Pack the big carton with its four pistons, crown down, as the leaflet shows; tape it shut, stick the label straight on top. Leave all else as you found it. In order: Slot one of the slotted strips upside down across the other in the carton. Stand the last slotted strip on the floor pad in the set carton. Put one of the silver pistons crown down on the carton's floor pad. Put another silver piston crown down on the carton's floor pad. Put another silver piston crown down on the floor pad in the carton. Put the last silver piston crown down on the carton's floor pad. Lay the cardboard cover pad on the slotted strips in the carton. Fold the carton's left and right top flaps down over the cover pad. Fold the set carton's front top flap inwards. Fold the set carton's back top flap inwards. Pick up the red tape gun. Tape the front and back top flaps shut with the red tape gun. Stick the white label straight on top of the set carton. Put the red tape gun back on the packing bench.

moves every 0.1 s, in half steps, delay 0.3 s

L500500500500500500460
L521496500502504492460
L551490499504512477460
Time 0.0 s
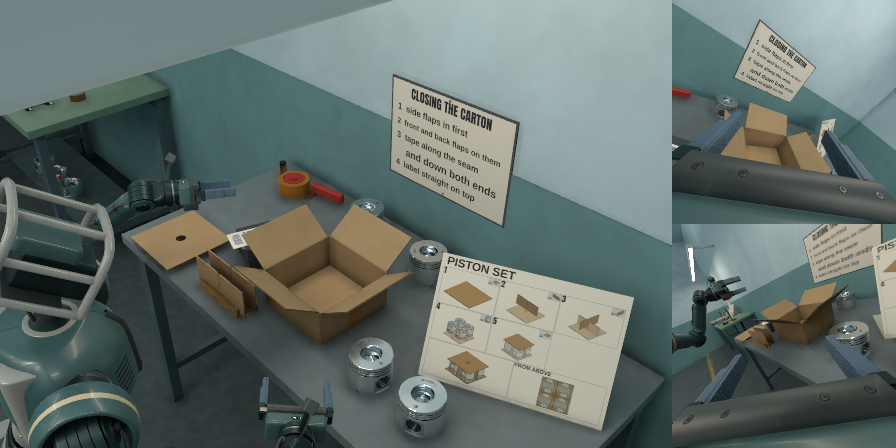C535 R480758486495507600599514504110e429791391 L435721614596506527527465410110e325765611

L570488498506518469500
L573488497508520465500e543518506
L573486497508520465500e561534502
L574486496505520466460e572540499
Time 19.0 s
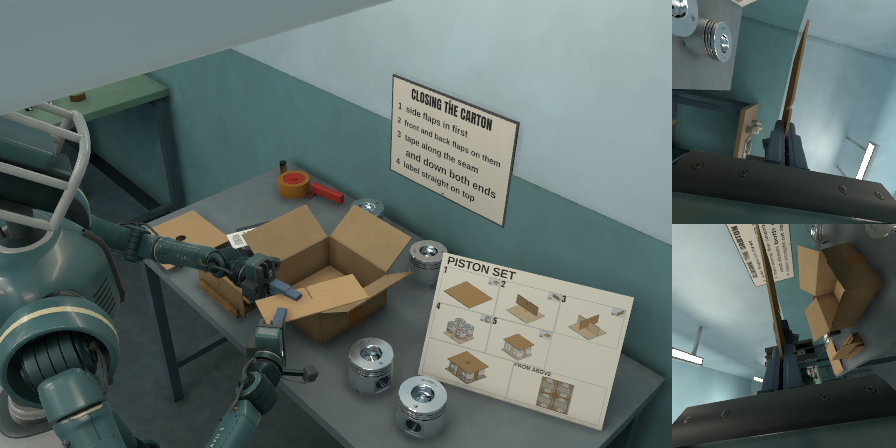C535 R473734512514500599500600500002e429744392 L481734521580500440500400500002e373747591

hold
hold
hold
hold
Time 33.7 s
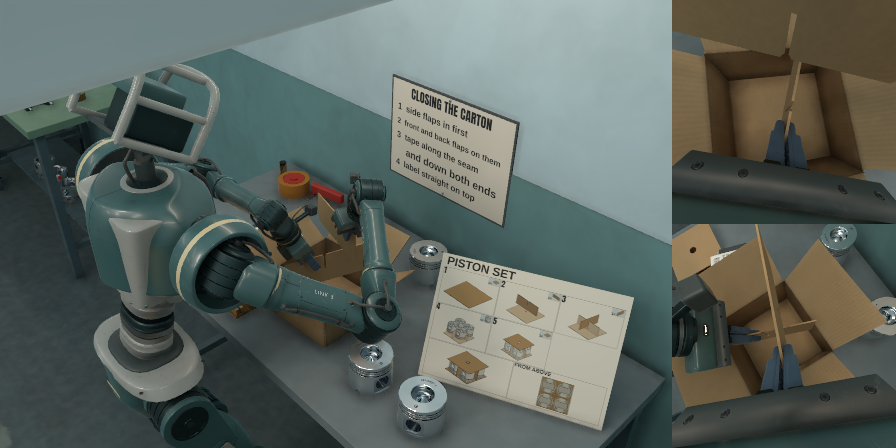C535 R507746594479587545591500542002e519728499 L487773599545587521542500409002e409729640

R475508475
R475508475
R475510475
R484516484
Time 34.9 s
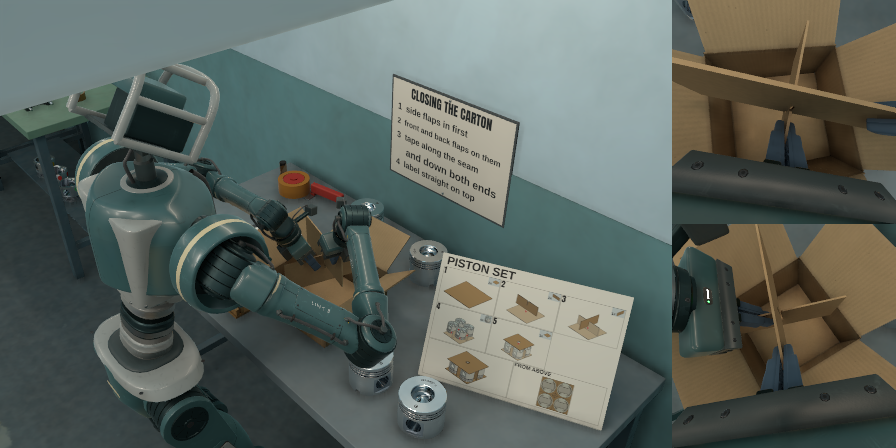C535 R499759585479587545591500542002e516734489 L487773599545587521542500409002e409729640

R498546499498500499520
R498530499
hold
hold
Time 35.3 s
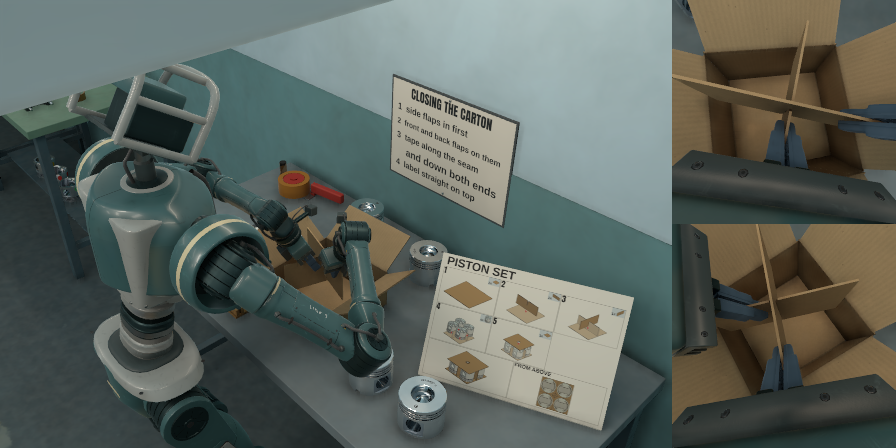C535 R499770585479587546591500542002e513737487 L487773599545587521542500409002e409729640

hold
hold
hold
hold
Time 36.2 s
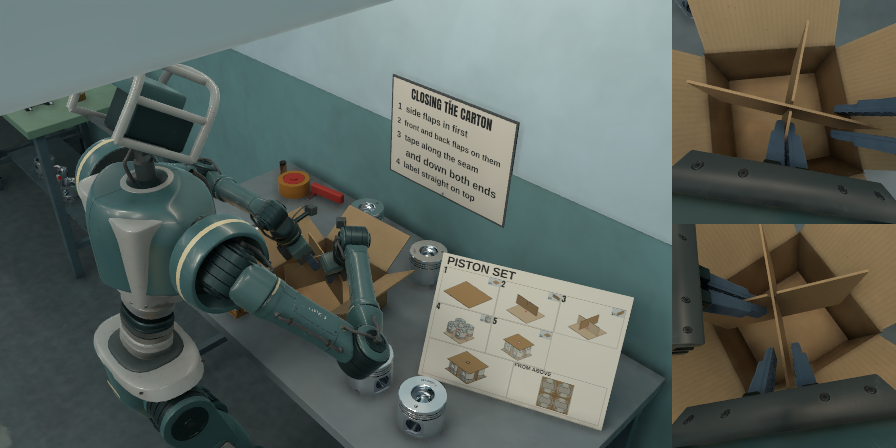C535 R499771585479587545591500542022e512738486 L487773599545587521542500409002e409729640

R506470485
R503492495
hold
hold
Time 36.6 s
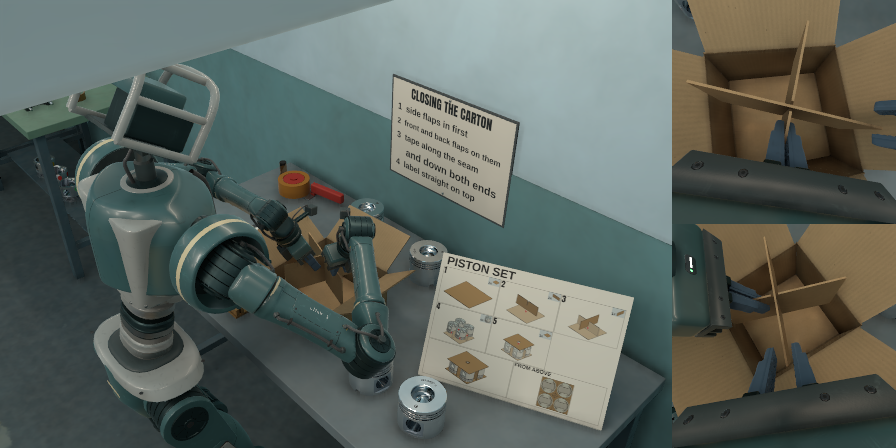C535 R502761580479587545591500542022e515734483 L487773599545587521542500409002e409729640

R515474474503500499540 L503514499500490500500
R528450454507502499540 L504528497500482500500
R533442470519506499540 L503532495500480500500
R530446501529508498540 L503532495500480500500
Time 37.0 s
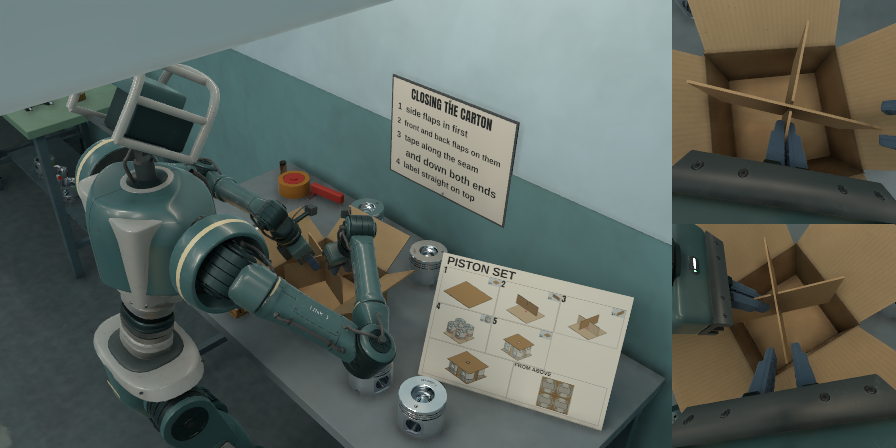C535 R502760579479587545591500542022e515734482 L487773599545587521542500409002e409729640

R526448519535510499540 L502534497500480500500
R526450524537510500540 L502534497500480500500e514514480
R526448524538512498540 L503534495500480500500e520504484
R526448524538512498540 L503532495500480500500e524498486
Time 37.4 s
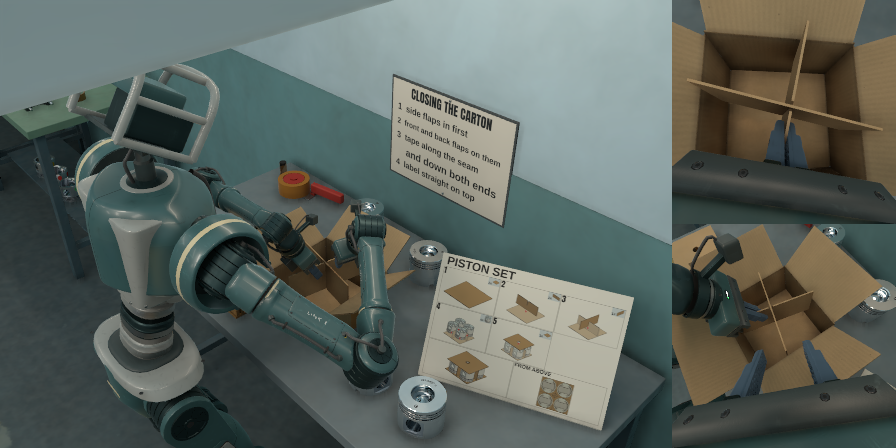C535 R509748575483579559593492537056e515729471 L488780598541587528556500417002e411733636

R526448524536512497500 L502530497500484500500e520496488
R527446522538512498500 L501526498500488500500e515498490
R527446522538512498500 L500522500500492500500e510498494
R527450517536512497500 L500520500500498500520e507496499
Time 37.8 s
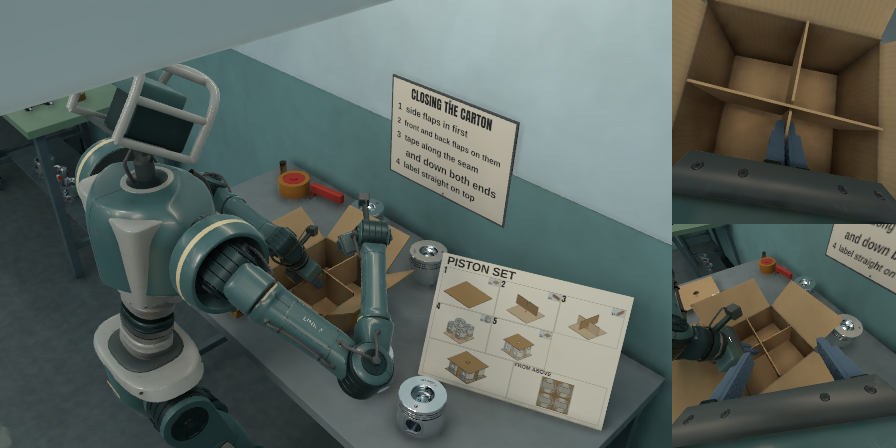C535 R514737580490559580595483525092e513730466 L488787597537587534567500426002e415735632

R531460502531516499500 L500512500500500500500e504494500
R539476480521522503500
R550498452509528505500
R557518431499534506500 L498494499
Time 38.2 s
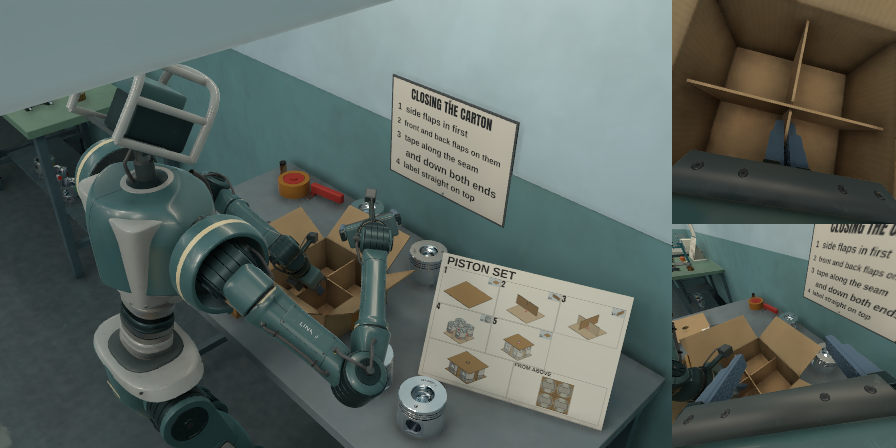C535 R520726584499536593596476511110e510732463 L488792597535587535571500429008e417734631

R560526421495536509500 L490458490498500499500
R560528417492536509500 L480422482497502496500
R560530414491538511500 L480412491490506490500
R555534414491536511500 L486422508480508482500
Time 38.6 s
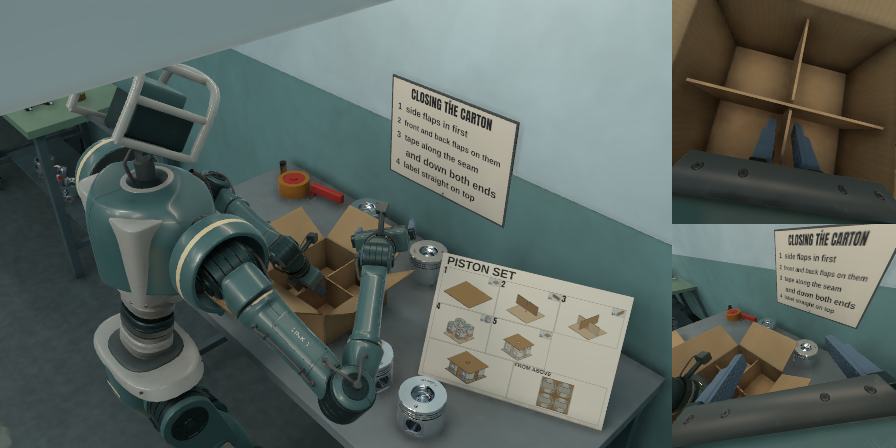C535 R531727572518532593597479488110e504730452 L488791597535587535571500429022e417734631

R541544415486532513500 L492432523476510477500
R527558414481528517500 L494436531475512475500
R513572411478524522500 L493438537474512474500
R503580410476522523500 L490438538474512474500
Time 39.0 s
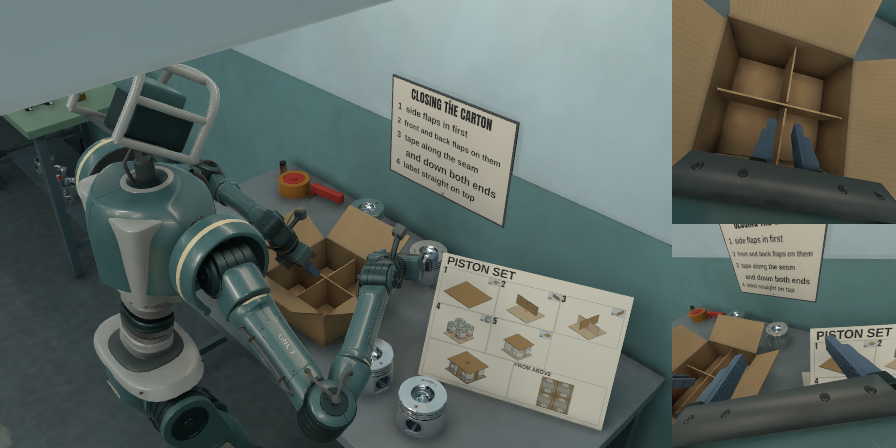C535 R543733554538539584592486464110e496726440 L484773596545586524567486427022e412729638

R496582408476520523500 L489440540474512474500e401464538
R496582408475520525500 L490440542474512474500
R495584408474520526500 L491438545474514474500
R494582409475520525500 L487440543474514474500
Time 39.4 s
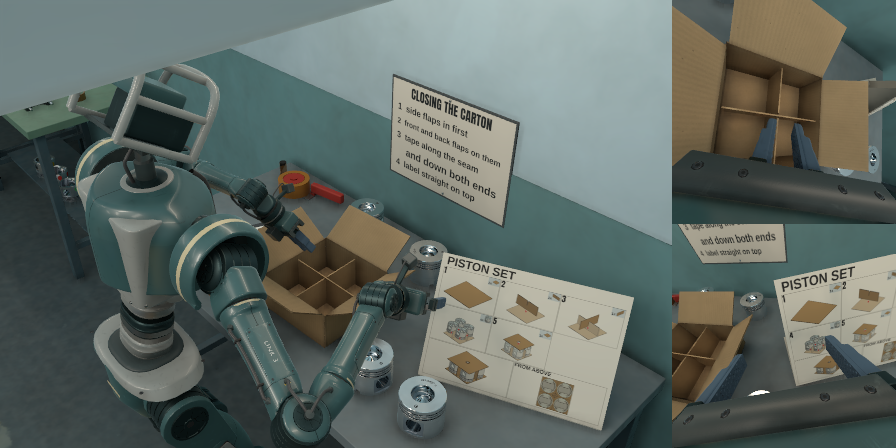C535 R545748535544557569587493451110e485726432 L482759604562578503554460427022e393724649

R494580409476520523500e472490484 L485440542474512474500
R494580409476520523500 L485440542472512473500
R493578411476518523500 L487440543474512474500
R494572416476516523500 L485440547473512475500e446488490
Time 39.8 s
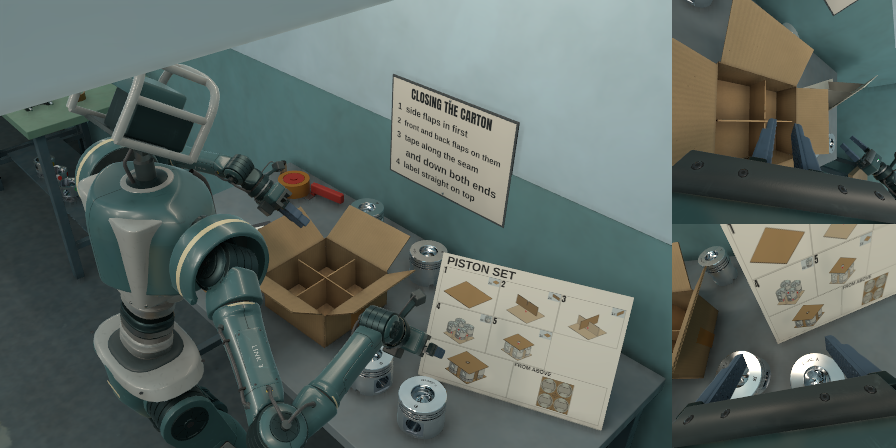C535 R543766516540576551580499439110e476726428 L480747613575563482537437432022e372715654

R496544445485512514500 L485440547473512475500e454516483
L483444546475512475500e462530481
R499502497497500501500 L483444543475512475500
L484446541477512476500
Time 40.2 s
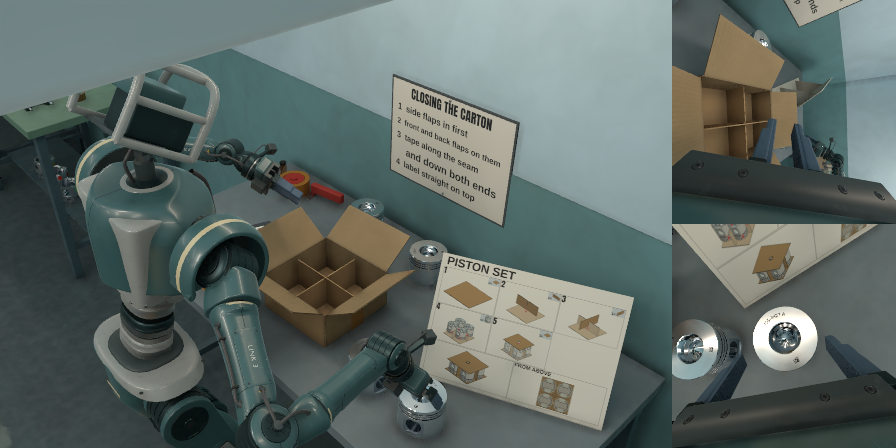C535 R542781498532589533571500430110e472724426 L476733623583543465519419445022e358709653

R502500501500500500500 L492464526485508482500
L498486508
hold
hold
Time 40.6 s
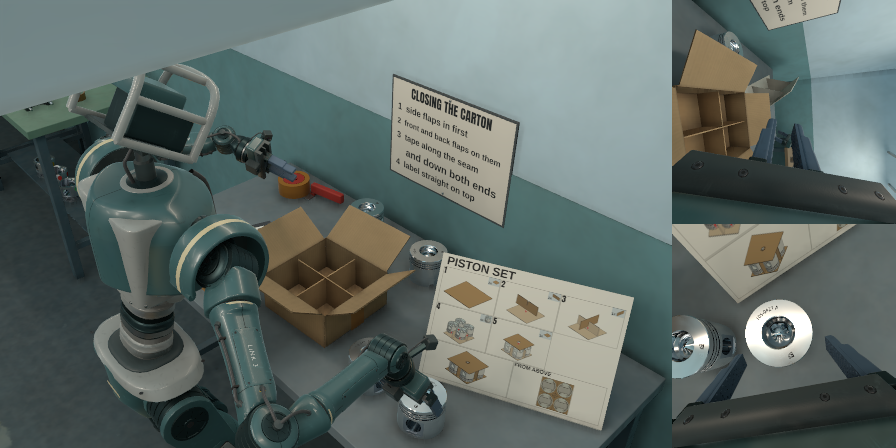C535 R542782497531590531571500429110e473724425 L473722632585521452500409458022e352715650

hold
hold
hold
L499500497
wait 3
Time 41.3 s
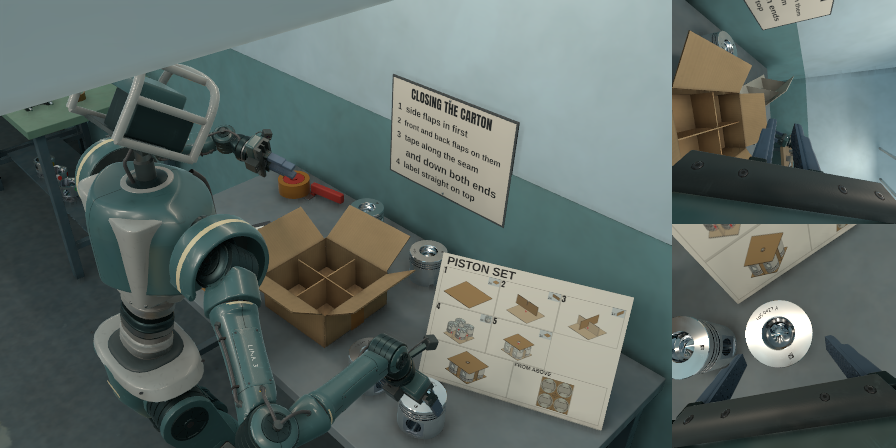C535 R542782497531590531571500429110e472724425 L473721632585519451498409460022e352716649

R495512504
R495526509
R505538516
R515542522
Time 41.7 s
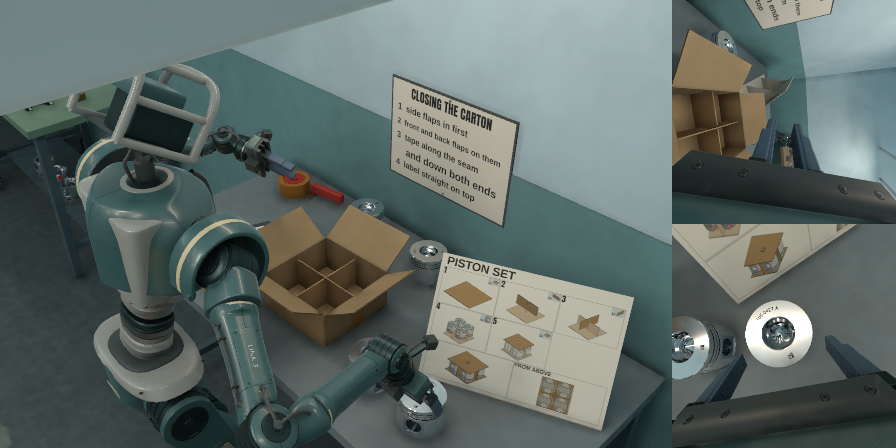C535 R542782497532590531571500429110e472724425 L473721632585520451498409460022e352716649

R521542523
R522540522
R521538523
R520536522
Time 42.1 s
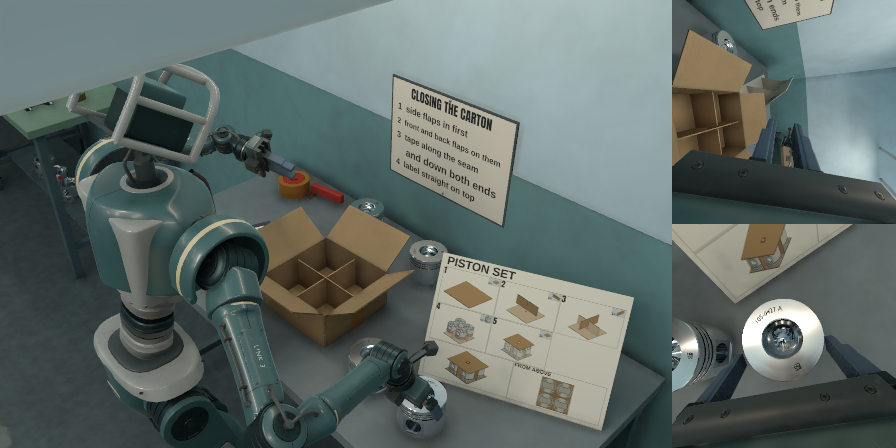C535 R544790501531590531571500429110e476726428 L473721632585520451498409460022e352716649

R513524514
hold
L500500500
R498498499500500500484
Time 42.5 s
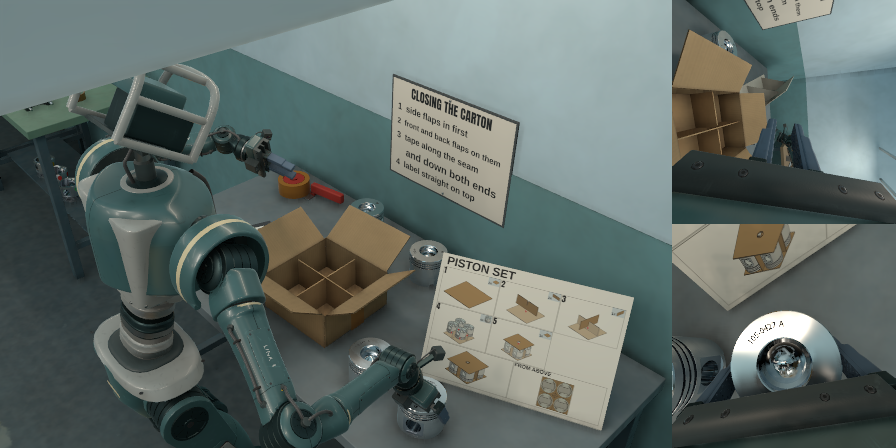C535 R548798505532590531570500429110e481731433 L473721632585520451498409460022e352716649

R500500500
R500500500
hold
hold
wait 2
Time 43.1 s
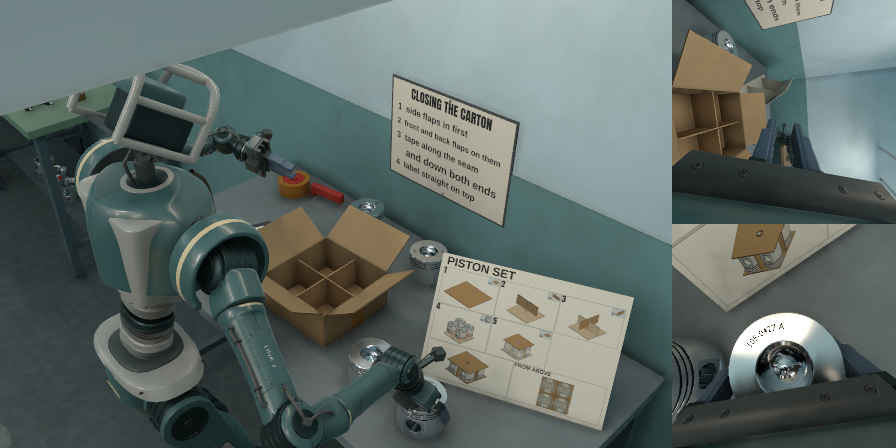C535 R548799505532590531571500429110e481732434 L473721632585520451498409460022e352716649

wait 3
R498470503 L506492457486500508540
R496436507502500501500 L516486415471502516540
R497400521509498505500 L523486403468502516540
R489384533513498514500 L527490412470502517540
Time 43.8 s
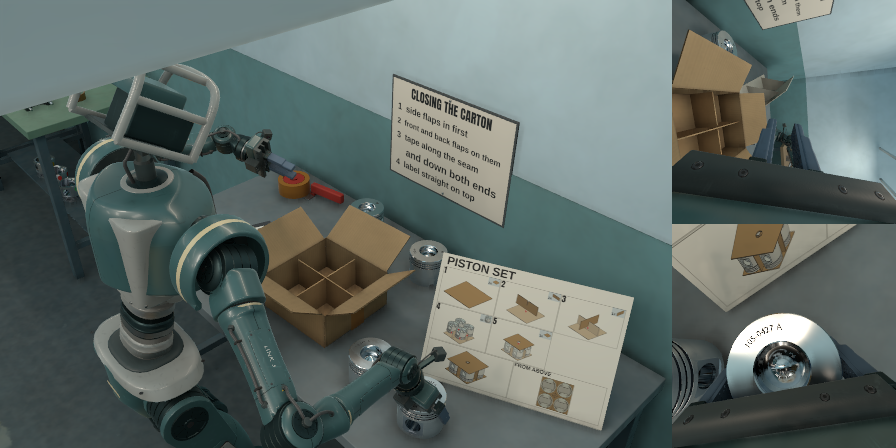C535 R548799505532590531570500429105e481732434 L473721632585520451498409460022e352716649

R483390546520496522500 L530494430473502515540
R478402556525496525500 L531498444478502511540
R474412566526496528500 L520502468487500507540
R473416572527496529500 L505500491496500503537
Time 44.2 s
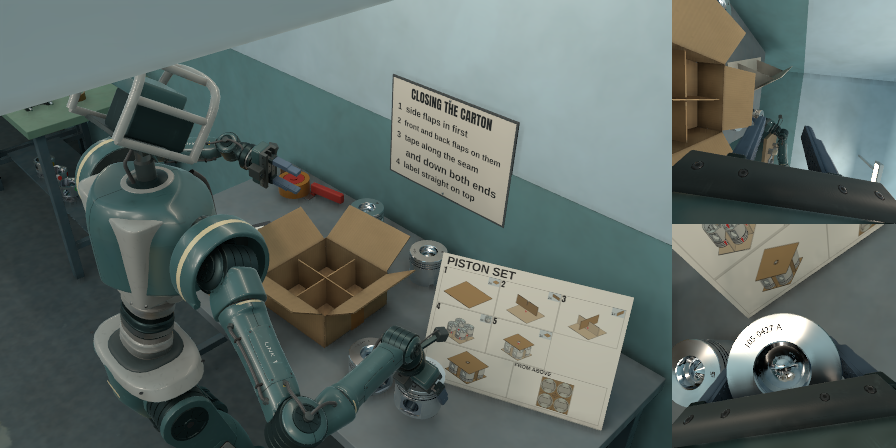C535 R546782509526590535571507430105e484725431 L477719614582519446509402480055e358715652

R470422577527496529500
R468430578527496529500
R466434582527498529500
R466438584527498529500
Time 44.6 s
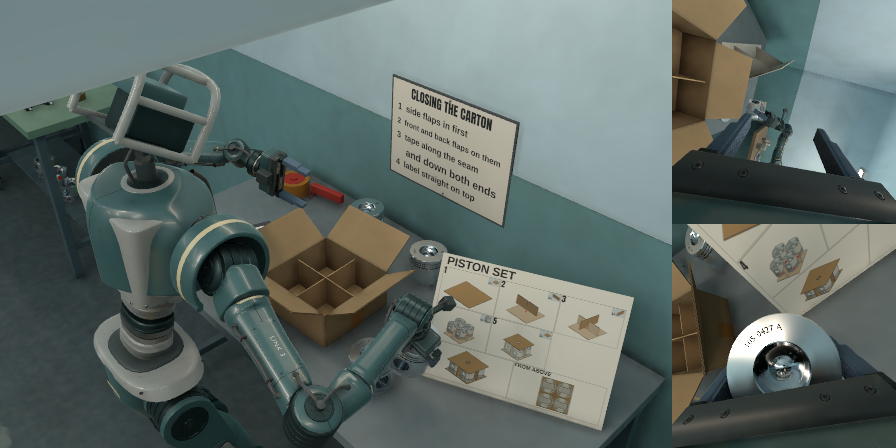C535 R541764522506585552568535436105e491722434 L482719606581518444514402490091e364716653

R464440588527496529500
R463442590527496529500
R463444590527498529500e518554563
R462446589529498530500
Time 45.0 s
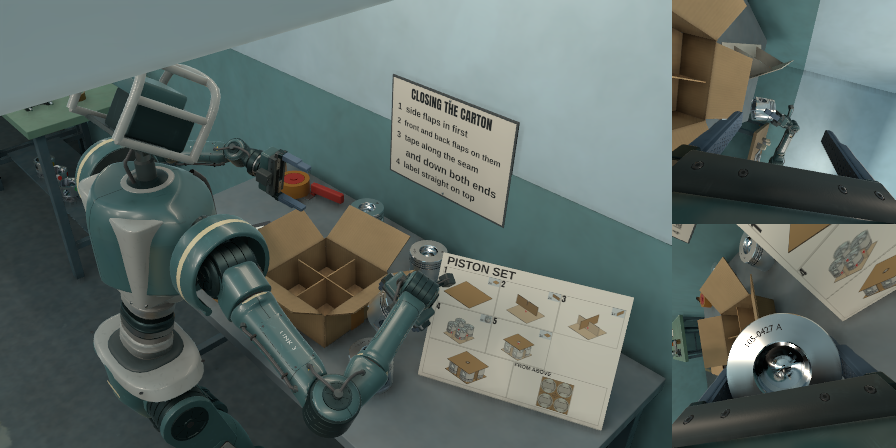C535 R534752539487573567559560446105e499722440 L482719606581518444514402490110e364716653

R462450589529498530500
R462452589526496531500
R462454589526496531500
R461456590529498530500
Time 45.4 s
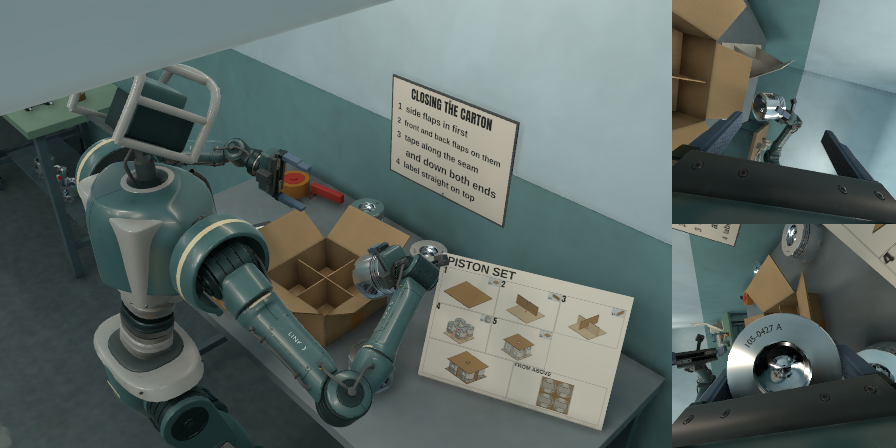C535 R526742558472554579545580461105e503733453 L482719606581518444514402490110e364715653

R460458588527498529500
R458458587527496529500
R457460588528498532500
R458464587526498531500e468544585
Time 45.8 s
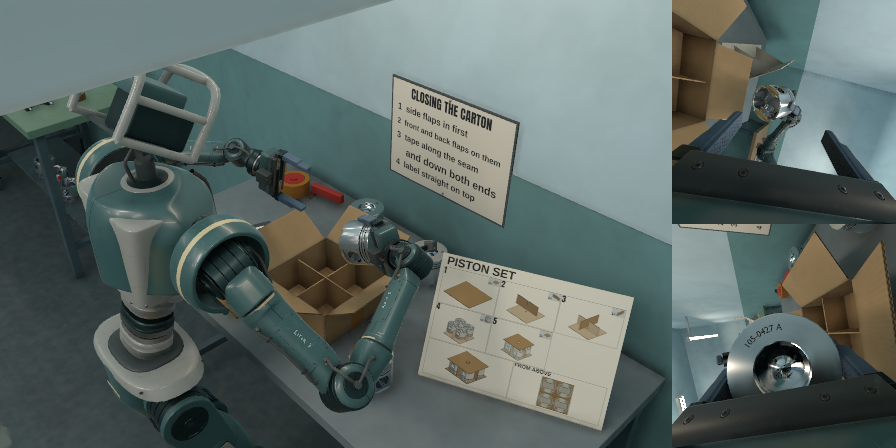C535 R518734577460531586527594479105e504743468 L482719606581518444514402490110e364715653

R460466576524498527500
R461468565523498524500
R462472555520498521500
R466478545515498518500
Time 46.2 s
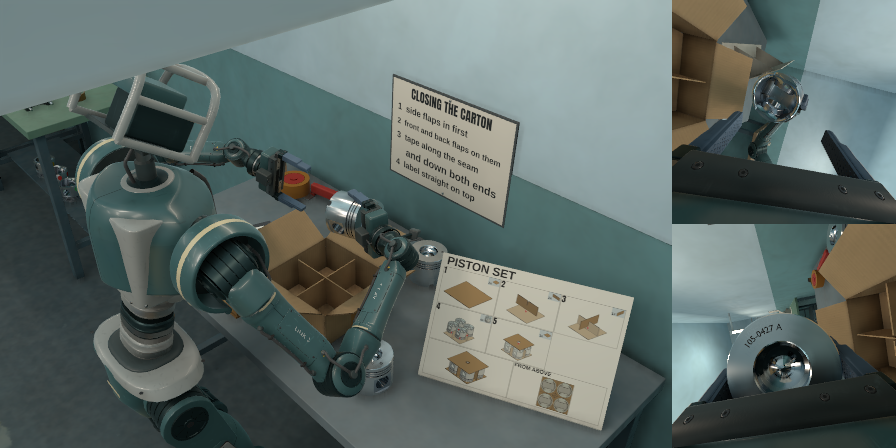C535 R510727596454505588506600498105e500752486 L482719606581518444514402490110e364716653

R481484526510498510500
R493492508504500505500
hold
hold
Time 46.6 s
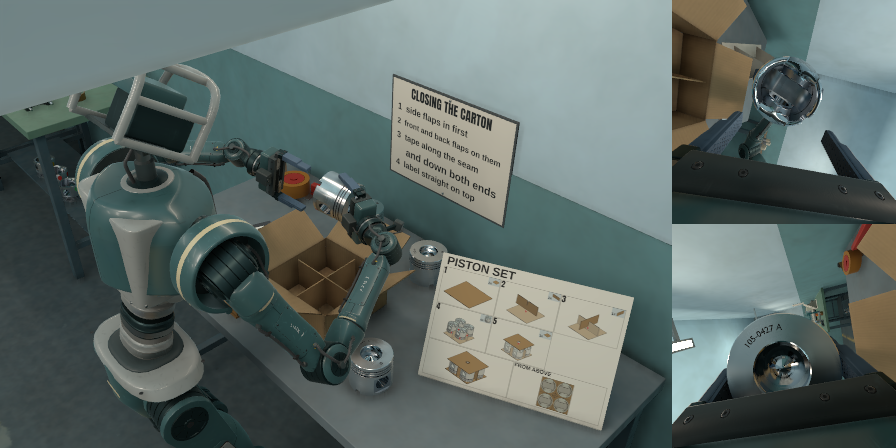C535 R502722608453485587490599512105e493757498 L482719606581518444514402490110e364716653

hold
hold
hold
hold
R498494499
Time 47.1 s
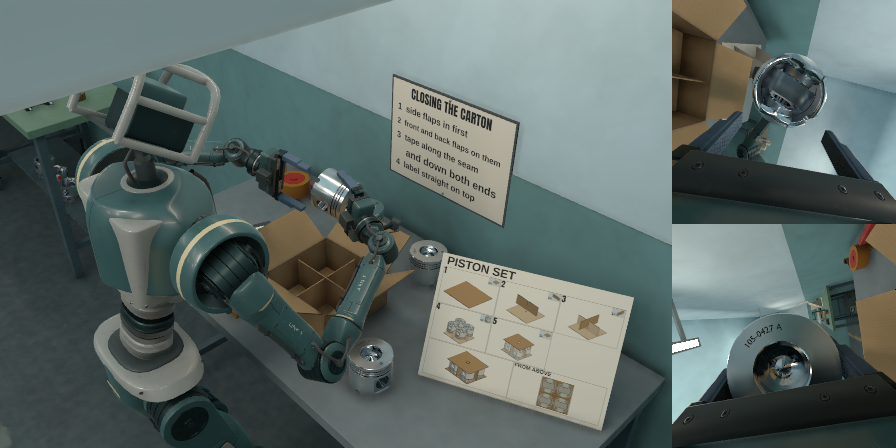C535 R501721609453483587489598513105e492757499 L482719606581518444514402490110e364716653

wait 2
R498496499
hold
L509502508
L527504525
L537506532
L539506529498500499500
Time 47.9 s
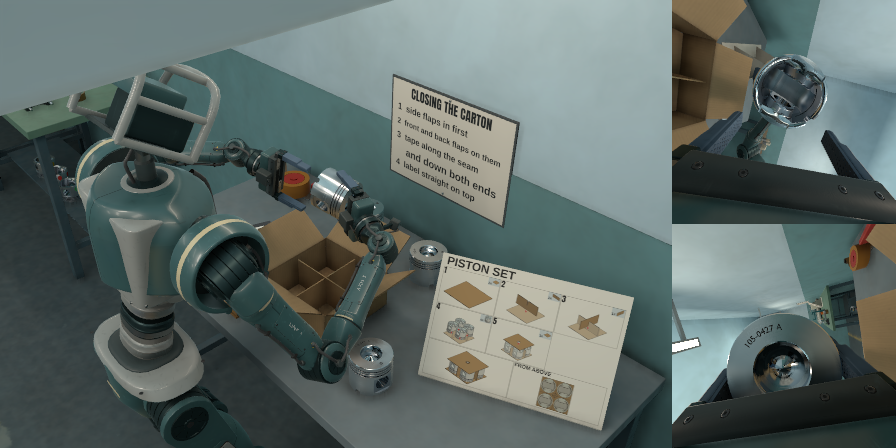C535 R501721609453483587489598513105e492757499 L482719606581518444514402490110e364716653

L536504513
L532504493
L529504482
L528506479
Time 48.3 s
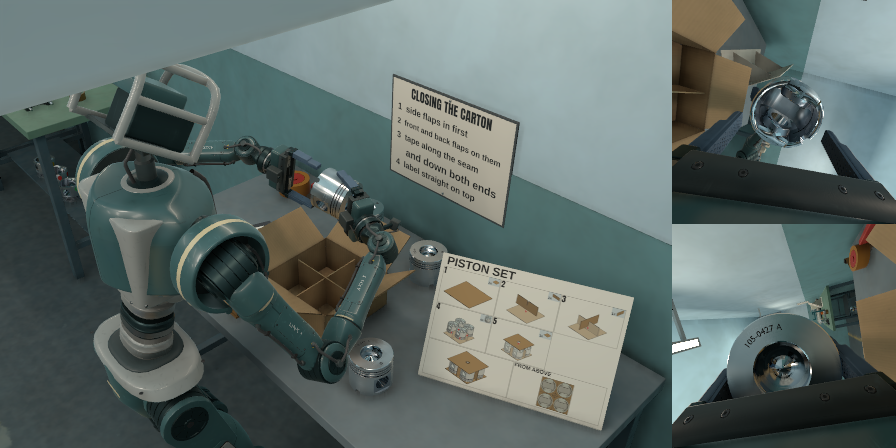C535 R501721609453483587489598513105e492757499 L490720612581517443514401491110e372719652

L522504485
L511502492
hold
hold
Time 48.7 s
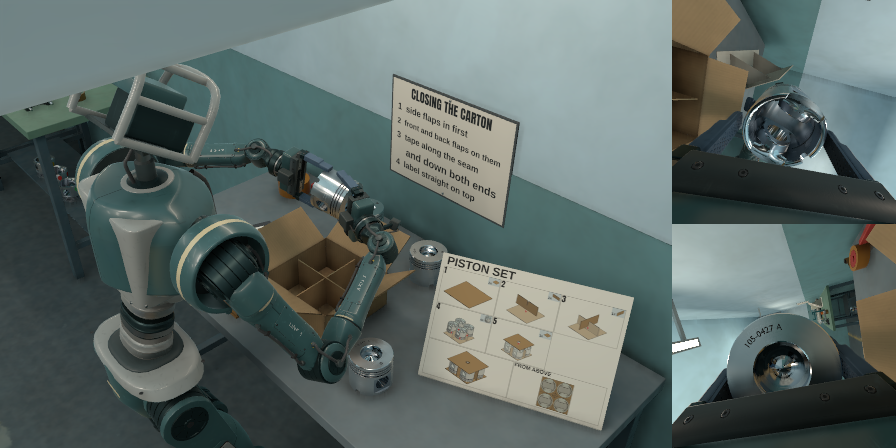C535 R501721609453483587489598513105e492757499 L496721609581517443514401491110e377720652

hold
hold
hold
L496498500
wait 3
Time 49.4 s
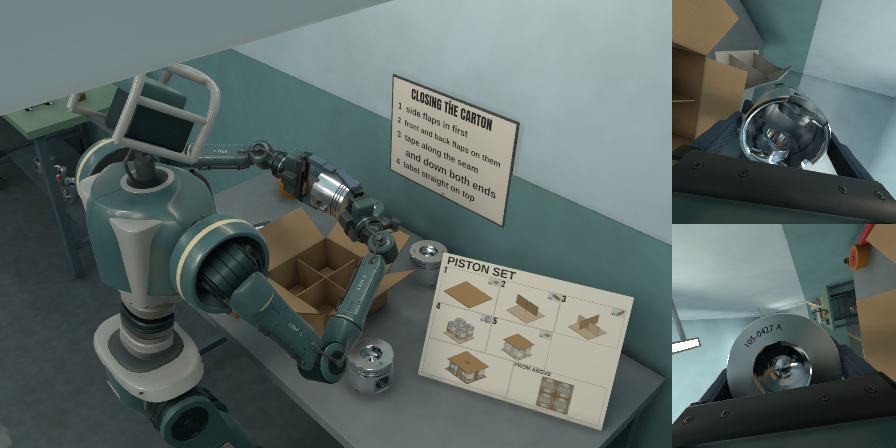C535 R501721609453483587489598513105e492757499 L497722608581517444514401491110e379720652

L500500500500500500484
hold
hold
hold
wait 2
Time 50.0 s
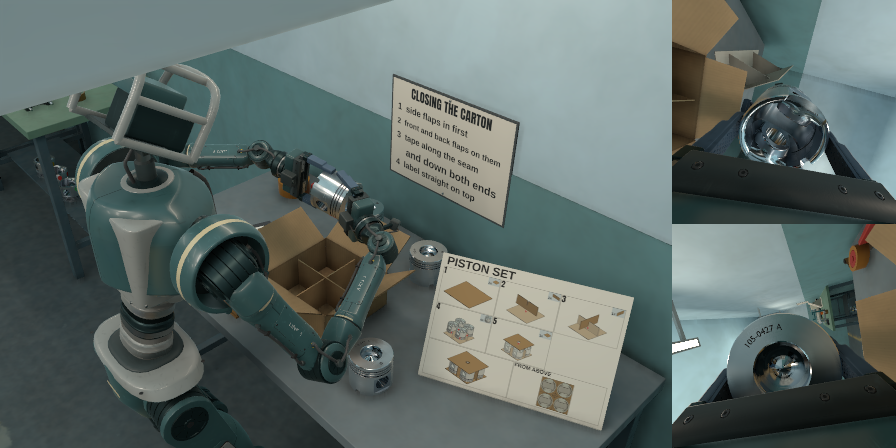C535 R501722609453483587489598513105e492757499 L497721609581517444514401491105e379720652

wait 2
R498498499502500501510
R498500499
R500504500
R500504500
R516508488
